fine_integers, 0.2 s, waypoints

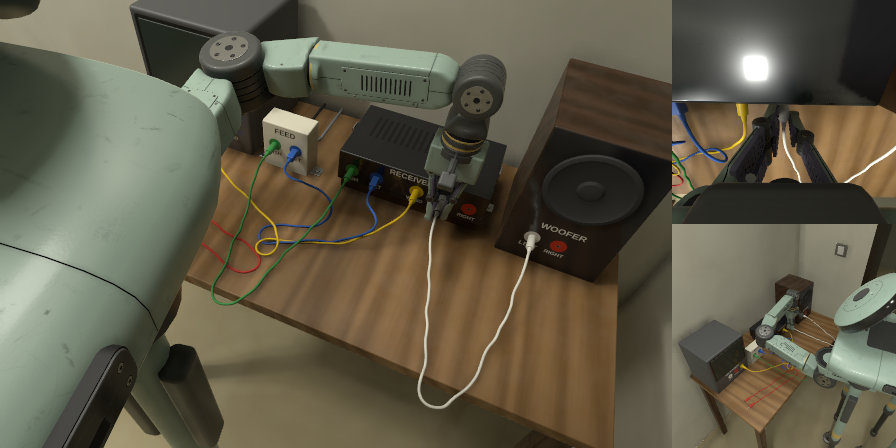R 568 -405 851, 0 0 -100, -20 -98 0, 11. Base. Camera -38 -296 1447, 66 8 -75, 19 -98 6
56755,-40454,85096,-31206,3194,14,1128,0,0,0

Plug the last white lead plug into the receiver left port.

57922,-40712,85056,-31221,3193,-47,46,31,-70,3
